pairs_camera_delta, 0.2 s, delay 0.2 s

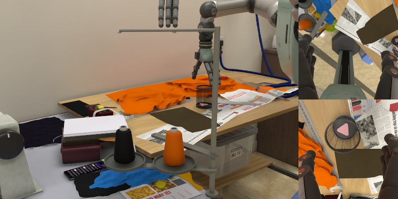R 256 -95 1691, 1 96 28, 55 23 -80, 126, tips 0 -75 145, 23 74 147, 0 73 146, -23 74 147. L 72 -269 1247, 2 96 28, 15 -28 95, 126, tips 0 76 145, 23 -74 147, 0 -74 147, -23 -74 147. Camera 526, -2 -96 -28

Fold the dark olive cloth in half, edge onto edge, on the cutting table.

R: position x=-8 y=+12 z=-41 rotation rx=-0.1 ry=+0.5 rz=+0.2 grip=-25 thumb thumb_x=+0 thumb_y=+15 thumb_z=+0 index index_x=+0 index_y=-15 index_z=+0 middle middle_x=+0 middle_y=-16 middle_z=+0 ring ring_x=+0 ring_y=-15 ring_z=+0 | L: position x=+0 y=+0 z=+0 rotation rx=+0.1 ry=+0.0 rz=+0.1
